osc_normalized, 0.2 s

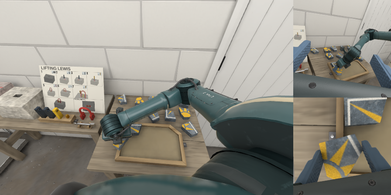R 417 -94 851, 31 -14 -94, -38 -92 1, 70. L 344 265 1223, 36 -93 -9, -93 -37 4, 110. Base. Head -32 42. Camera 100 -44 1374, 63 -39 -67, -53 -85 0

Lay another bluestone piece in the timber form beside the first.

[0.002, -0.214, 0.003, -0.001, 0.017, 0.391, -0.09, 0.000, 0.000, 0.000, 0.000, 0.000, 0.000, -1.00, 0.000, 0.000, 0.000, 0.000, 0.000]
